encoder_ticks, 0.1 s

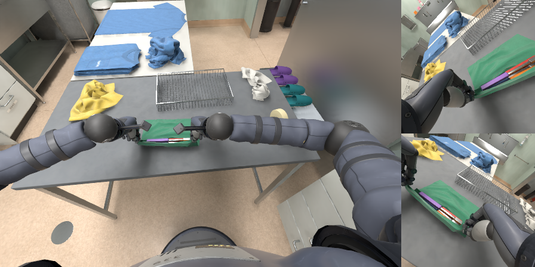R joints 59 33 -83 115 28 -73 83, 486 -19 900, -2 21 -98, 99 11 0, 0, tips 15 42 125, 20 53 126, 4 47 125, -13 47 121, -28 49 109. L joints 54 54 -73 119 33 -74 68, 504 199 904, -2 0 -100, -100 0 2, 0, tips 15 -40 125, 22 -51 126, 4 -49 126, -13 -47 121, -28 -49 109. Torso joints 735. Base. Head -6 54. Camera 123 -7 1437, 58 -6 -81, -10 -99 0
2714,2420,1109,3356,2368,1222,2989,0,15,42,125,20,53,126,4,47,125,-13,47,121,-28,49,109,2664,2658,1214,3403,2422,1211,2822,0,15,-40,125,22,-51,126,4,-49,126,-13,-47,121,-28,-49,109,735,0,0,2048,1982,2666

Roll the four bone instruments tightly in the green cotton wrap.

2715,2420,1110,3351,2370,1226,2986,0,17,66,115,20,39,120,5,41,122,-13,48,122,-28,50,109,2665,2656,1215,3398,2423,1212,2819,0,16,-55,120,20,-43,123,5,-45,123,-13,-47,121,-28,-50,109,735,0,0,2048,1980,2665
